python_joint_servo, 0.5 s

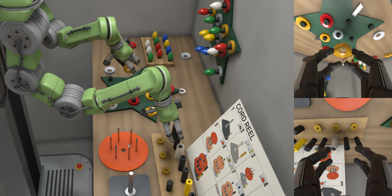R joints 11 -10 50 83 137 129 34, 541 -270 972, 34 0 -94, 0 100 0, 61, tips 18 -38 147, 18 38 147, -18 38 147, -18 -38 146. L joints -39 -36 70 89 27 -145 30, 412 79 1004, 39 29 -87, -60 80 0, 41, tips 18 28 146, 18 -29 146, -18 -10 142, -18 11 142. Torso joints 761. Base. Camera 292 -1079 1879, 13 73 -67, 99 -12 6
right.servo_j([0.193, -0.181, 0.870, 1.451, 2.400, 2.255, 0.597])
right.gripper.move(0.061)
right.move_thumb(0.018, -0.038, 0.147)
right.move_index(0.018, 0.038, 0.147)
right.move_middle(-0.018, 0.038, 0.147)
right.move_ring(-0.018, -0.038, 0.146)
left.servo_j([-0.689, -0.637, 1.219, 1.550, 0.474, -2.529, 0.524])
left.gripper.move(0.041)
left.move_thumb(0.018, 0.028, 0.146)
left.move_index(0.018, -0.029, 0.146)
left.move_middle(-0.018, -0.010, 0.142)
left.move_ring(-0.018, 0.011, 0.142)
torso.move(0.761)
base.move(0.000, 0.000, 0.000)

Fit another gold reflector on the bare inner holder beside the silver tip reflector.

right.servo_j([0.193, -0.177, 0.869, 1.449, 2.395, 2.261, 0.593])
right.move_thumb(0.018, -0.039, 0.147)
left.servo_j([-0.795, -0.753, 1.217, 1.467, 0.386, -2.409, 0.726])
left.gripper.move(0.027)
left.move_thumb(0.018, 0.016, 0.143)
left.move_index(0.018, -0.011, 0.142)
left.move_middle(-0.018, -0.011, 0.143)
left.move_ring(-0.018, 0.012, 0.142)
torso.move(0.759)
